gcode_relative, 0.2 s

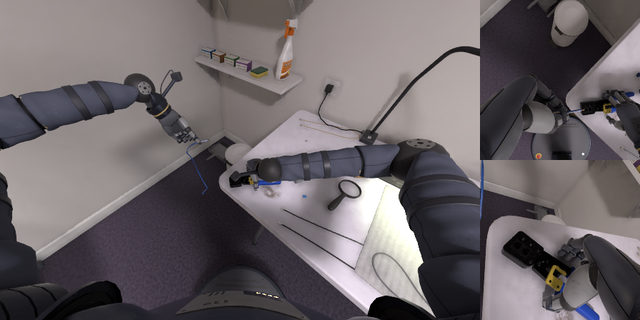R 505 -34 761, 1 -1 -100, 97 25 0, 75, tips 15 1 124, 21 92 126, 4 92 125, -12 94 121, -27 90 109. L 541 171 931, -42 -69 -59, -64 -24 73, 0, tips 16 -41 124, 17 -54 126, 6 -45 62, -10 -43 56, -22 -42 51. Base. Head 2 50. Camera 128 3 1322, 65 3 -76, 4 -100 0

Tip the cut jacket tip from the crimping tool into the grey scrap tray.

T1 G91 G1 X0.1 Y0.0 Z7.4 A0.0 B0.0 C0.0 S74.6
